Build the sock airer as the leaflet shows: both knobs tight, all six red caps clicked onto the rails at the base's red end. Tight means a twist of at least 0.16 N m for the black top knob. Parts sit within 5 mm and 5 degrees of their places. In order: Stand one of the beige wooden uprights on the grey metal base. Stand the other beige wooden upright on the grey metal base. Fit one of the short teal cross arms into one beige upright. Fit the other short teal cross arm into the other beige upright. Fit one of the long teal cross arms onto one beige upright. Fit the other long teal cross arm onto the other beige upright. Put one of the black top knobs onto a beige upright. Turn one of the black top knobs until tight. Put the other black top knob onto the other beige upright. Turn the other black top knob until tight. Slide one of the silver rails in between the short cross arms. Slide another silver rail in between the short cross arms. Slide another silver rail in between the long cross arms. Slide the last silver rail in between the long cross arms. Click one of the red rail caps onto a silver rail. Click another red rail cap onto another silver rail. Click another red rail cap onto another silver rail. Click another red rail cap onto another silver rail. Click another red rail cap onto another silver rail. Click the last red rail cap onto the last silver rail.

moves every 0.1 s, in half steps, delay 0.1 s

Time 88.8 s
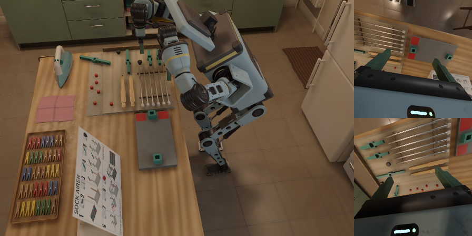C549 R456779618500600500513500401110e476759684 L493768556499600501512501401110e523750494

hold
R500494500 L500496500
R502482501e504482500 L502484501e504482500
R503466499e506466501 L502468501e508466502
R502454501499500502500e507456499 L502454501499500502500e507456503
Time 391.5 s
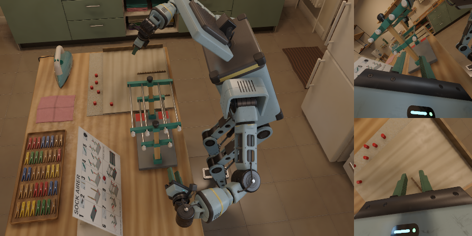C549 R442808643458590514531500595032e517754693 L501807439477507597563577510038e578807427

R492506479499494497500
R483512455500488496500
R475518431502482492500
R466520416501478489500
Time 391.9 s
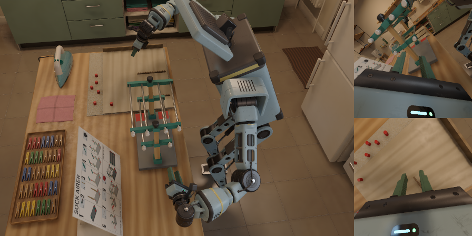C549 R440809638459591512527500596032e514753690 L501807439477507597563577510038e578807427

R462524405501476489500e429492434
R462526401500476491500
R462526396501474489500
R462526396499472488500
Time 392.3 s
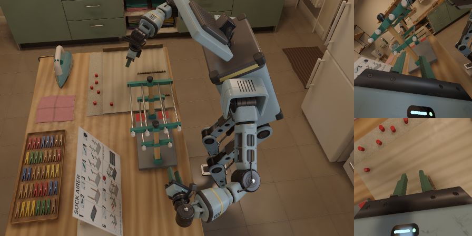C549 R433815619465593506510498599032e499752677 L500807439477507597563577510038e578807427

R462524396499472488500
R461524398501474489500
R462526396501474489500
R463526399500474491500
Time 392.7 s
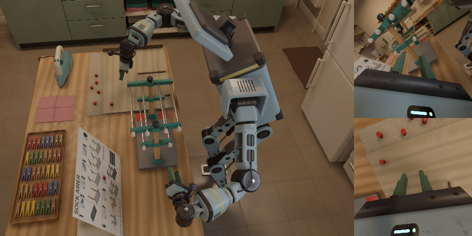C549 R425820597473596500490497599032e486756657 L500807439477507597563577510038e578807427

R465524409500476491500e471516401
R469520420500478491500
R476514438498484495500
R483510457499490497500
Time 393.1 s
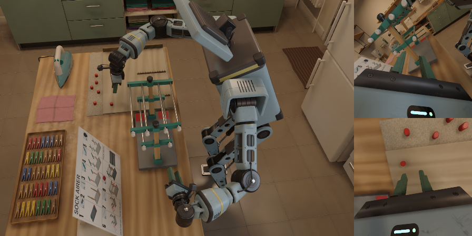C549 R417825576482598496472499596032e480760635 L500807439477507597563577510038e578807427

R490506480501494498500
R497500492500498500500
R500500500
hold
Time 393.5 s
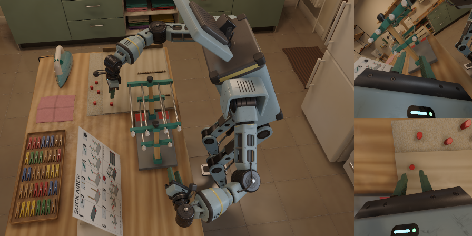C549 R415827570484599494467500594032e479762627 L500807439477507597563577510038e578807427

hold
hold
hold
R498522499
R497544497
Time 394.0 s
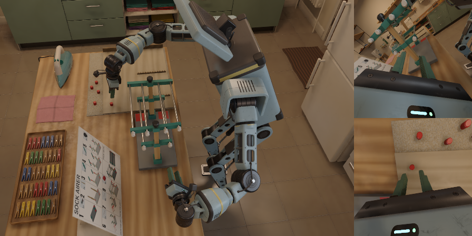C549 R415827570483598494467500594032e479762628 L500807439477507597563577510038e578807427

R496562494
R493562492
R494556495
R495542497
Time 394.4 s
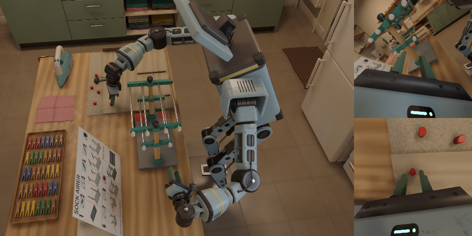C549 R414840569484599494467500594032e479768624 L500807439477507597563577510038e578807427

R496522498
hold
R500500500
hold
R500500500500500500468
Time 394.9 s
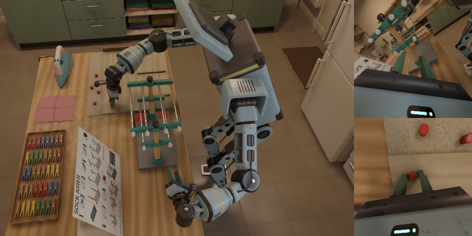C549 R414844569484598494467500594032e479772622 L500807439477507597563577510038e578807427

hold
hold
hold
hold
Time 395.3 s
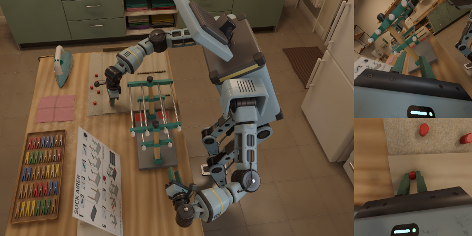C549 R414844569484598494467500594017e479772622 L500807439477507597563577510038e578807427

hold
R502476501498500499500 L500502520500500500462
R509454500494500499500 L499502539
R532440497481500498500 L499502559
R561442493468500494500 L499504570
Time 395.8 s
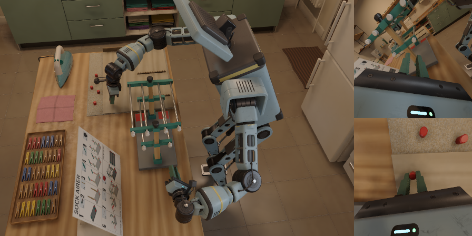C549 R415838569484598491467503594017e479769625 L500807444476507597563577510009e579808428

R581450491453500492500 L499504574500502500500
R596466487443500489500 L499504570
R605472487439500489500e548530626 L498502556
R605470487439500489500 L499502539
